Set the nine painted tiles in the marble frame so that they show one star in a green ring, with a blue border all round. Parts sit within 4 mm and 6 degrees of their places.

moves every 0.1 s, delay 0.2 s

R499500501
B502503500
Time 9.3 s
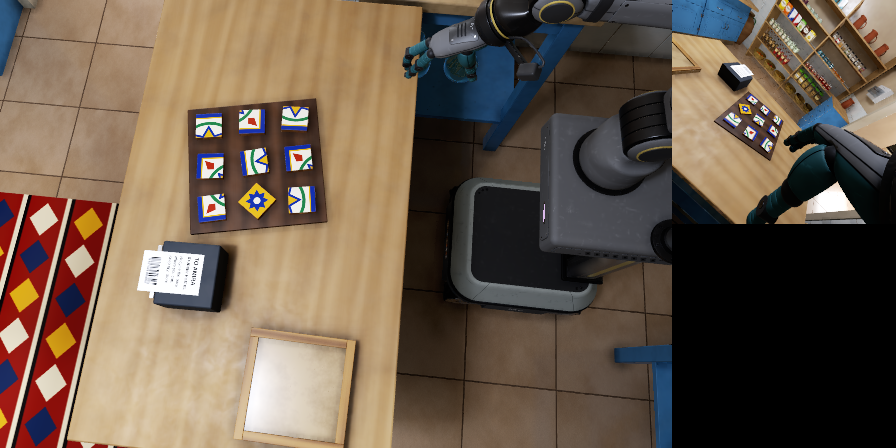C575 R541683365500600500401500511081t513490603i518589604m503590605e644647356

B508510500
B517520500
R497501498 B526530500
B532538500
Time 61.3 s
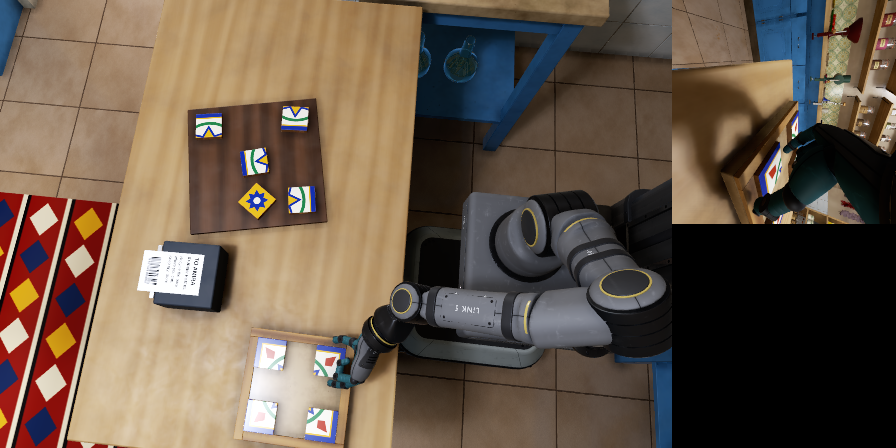C575 R499749257433573509487500401044t512501604i512578605m505536561e590661272

R477488552500519500500e493496506
R475492556500521500500
R475494557500522501500
R474495558500522501500
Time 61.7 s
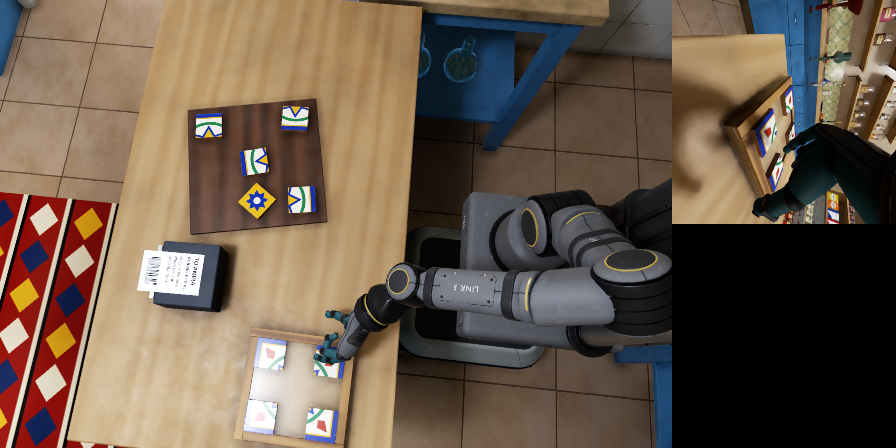C575 R494743268435573518474500404045t512500604i512578605m505537562e589658276

R474497558501522501500
R474498558501522500500e475508497
R474499557501522500500e473510496
R474499557500522500500e471511498
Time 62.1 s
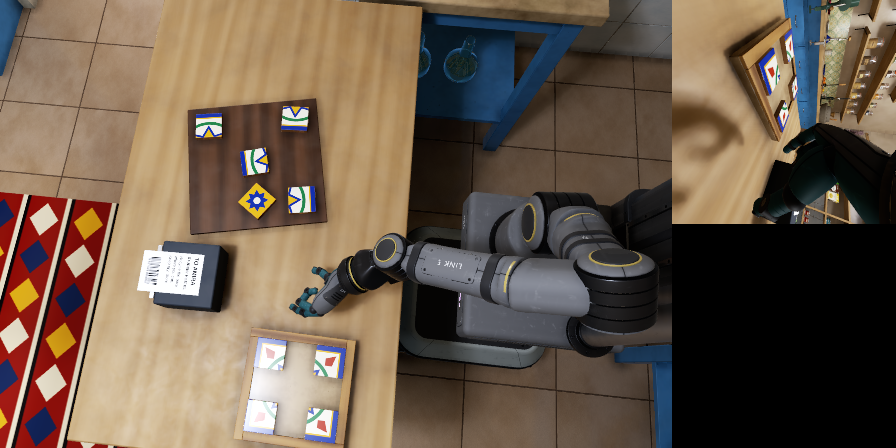C575 R484741292443573537446500416045t512500604i512578605m505537562e582658277

R474500557500522501500
R474501558500521501500
R474502558501521501500
R474503558501521500500
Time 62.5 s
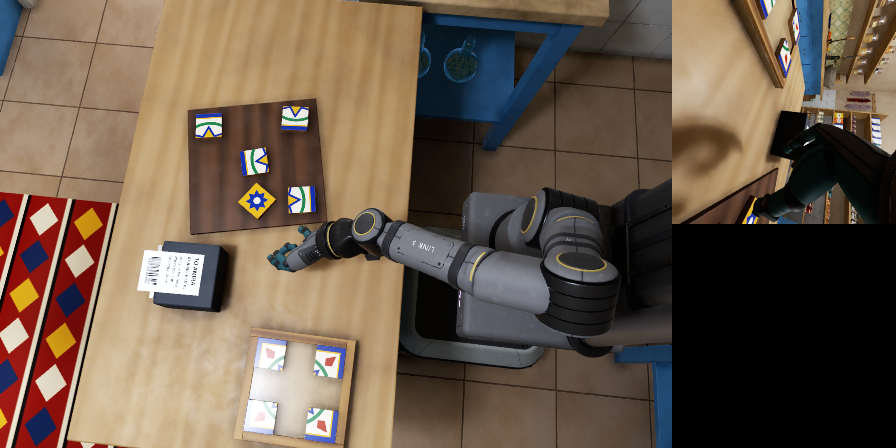C575 R475741312455573551425500434045t512500604i512578605m505537562e572662277

R474504557501522500500
R474505557500522500500
R475506555500520501500
R478508549500518501500
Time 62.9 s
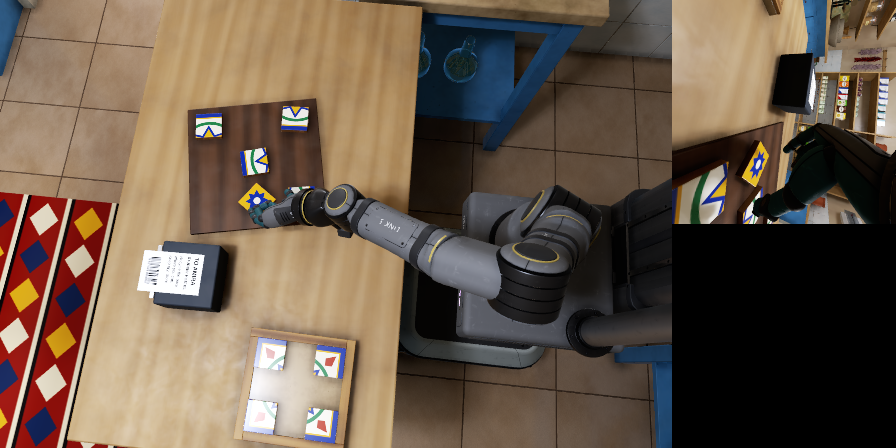C575 R466742334470572562410501456045t512500604i512578605m505537562e559666281

R481510540500515501500
R487510528500510501500
R492509517500506500500
R496506508
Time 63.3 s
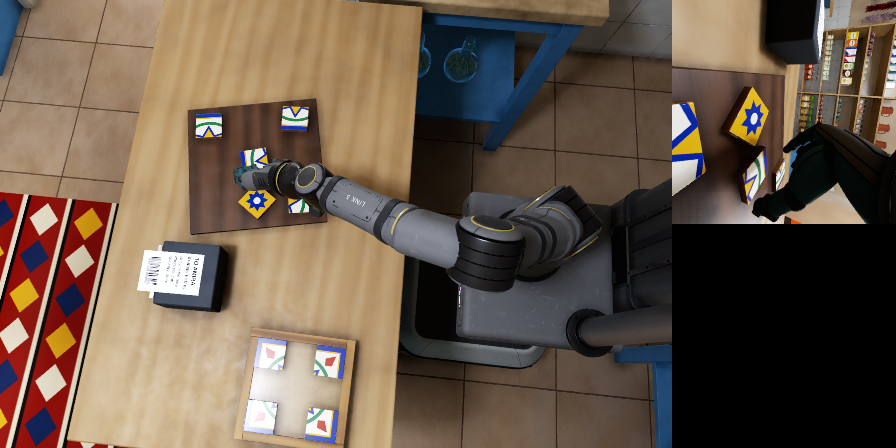C575 R459745352485572567402500479045t512500604i512578605m505537562e548670292

hold
R499501500
hold
hold
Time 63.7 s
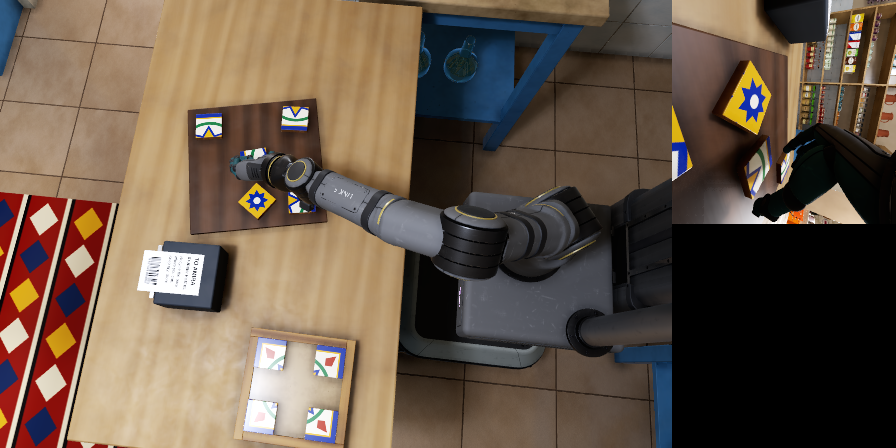C575 R457748357489572568401500484045t512500604i512578605m505537562e544672295

hold
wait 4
R501505500
R501510500
R501514500
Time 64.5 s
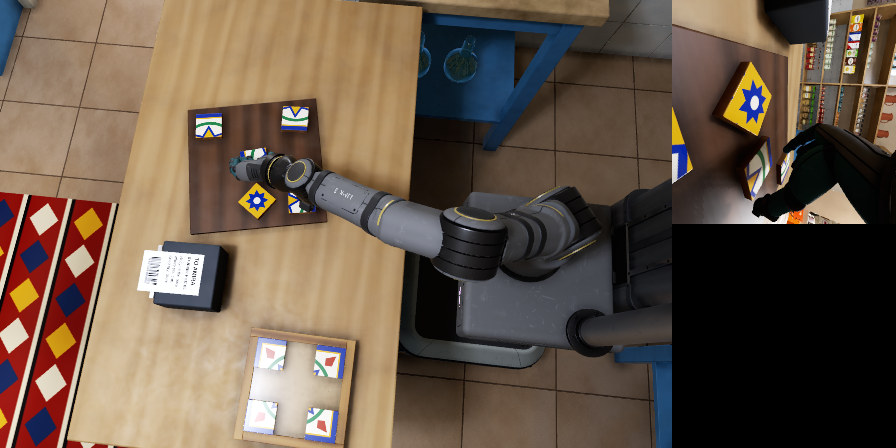C575 R456748356489572568401500484045t512500604i512578605m505537562e544672294

R500513501t500503500i500497500e493518485
R500509501t500508500i500492500e495515488
R500505501t500512500i500488500e497509493
Rt500502500i500498500e499503497
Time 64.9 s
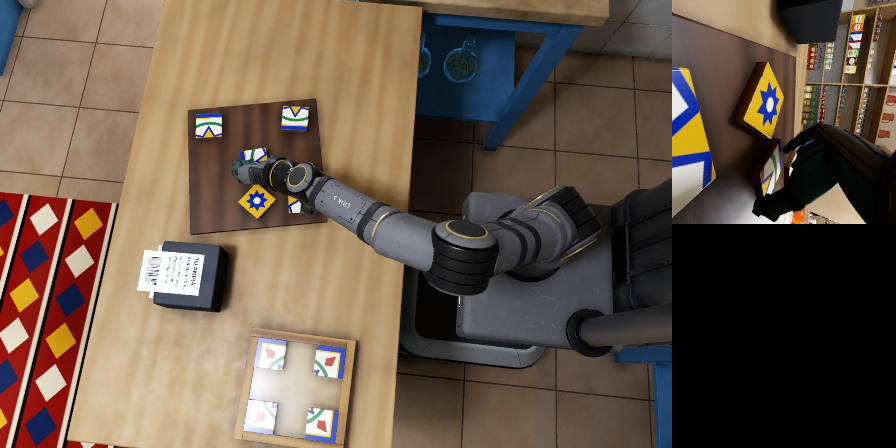C575 R457752356489572568401500484042t512502604i512576605m505537562e542677291

Rt501504500i501496500m500500499
Rt501508500i501491500m500500497
Rt501510500i501490500
R500500500t501511499i501488499m500500497
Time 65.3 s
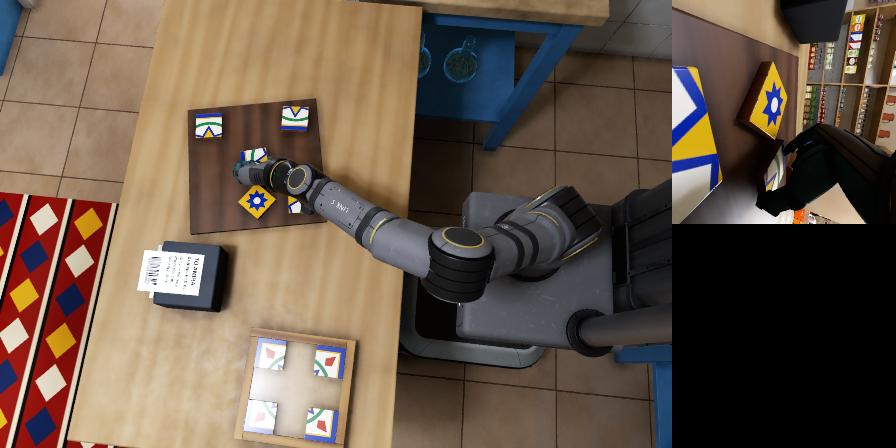C575 R457753356489572568401500484034t512507605i513571605m505537561e542679289

Rm500500497
Rt501511499
R500499500m500500497
R500492500
R501485497500499500500
R505478483500495500500m500500498
